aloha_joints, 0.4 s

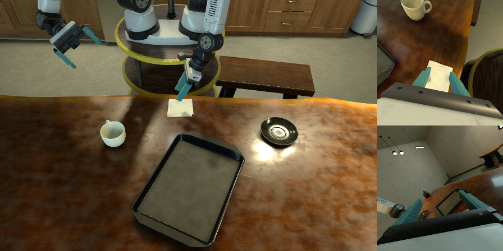R joints 41 22 -6 129 86 83 46, 536 -262 317, 72 69 -7, 62 -68 -38, 110. L joints 5 29 2 132 49 23 46, 479 59 89, 8 -45 -89, -99 -11 -4, 55. Camera 1364 93 874, -67 1 -75, 0 100 1
[0.080, 0.502, 0.027, 2.296, 0.857, 0.407, 0.801, 0.50, 0.721, 0.378, -0.105, 2.245, 1.496, 1.450, 0.797, 1.00]

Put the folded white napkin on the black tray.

[-0.021, 0.634, -0.025, 2.244, 0.765, 0.337, 0.864, 0.50, 0.722, 0.378, -0.106, 2.244, 1.495, 1.452, 0.797, 1.00]
